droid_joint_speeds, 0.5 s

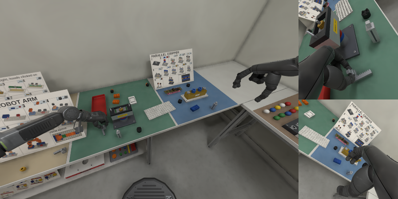R joints 87 86 -55 117 97 -81 13, 372 -362 1213, 0 0 -100, 94 35 0, 66, tips 15 6 125, 24 88 125, 6 87 125, -10 40 66, -21 39 60. L joints 47 66 -68 98 92 -42 -37, 428 289 872, -1 0 -100, -57 82 1, 2, tips 15 -34 124, 16 -59 125, 7 -44 68, -10 -40 60, -21 -40 54. Torso joints 374. Base. Head 0 45. Camera 73 0 1469, 71 0 -71, 0 -100 0

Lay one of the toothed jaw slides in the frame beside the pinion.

[0.00, 0.00, 0.00, 0.00, 0.00, 0.00, 0.00, 0.31, 0.000, 0.000, 0.000, 0.000, 0.000, 0.000, 0.000, 0.000, 0.000, 0.000, 0.000, 0.000, 0.000, 0.000, 0.000, 0.19, 0.29, 0.00, 0.56, -0.49, -0.06, 1.09, 1.00, 0.000, 0.000, 0.000, 0.000, 0.000, 0.000, 0.000, 0.000, -0.006, 0.000, -0.002, -0.004, -0.002, -0.003, -0.006, 0.001, 0.000, 0.000, 0.000, 0.00, 0.00]
